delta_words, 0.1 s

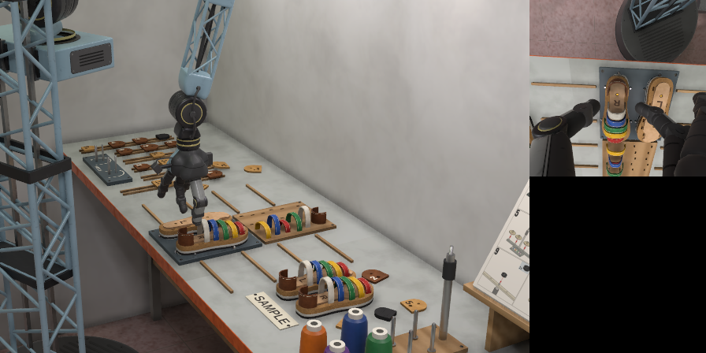R -187 896 2037, 0 100 0, -48 0 88, 59, tips 0 -42 176, 30 121 160, 0 40 178, -30 121 160. Base. Camera 1020, 0 36 93, 100 -1 0

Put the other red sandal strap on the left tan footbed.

R right 41 up 8 away 23 tipaway 0 open 1t500500500i500503498m500501500r500504497 B500500500
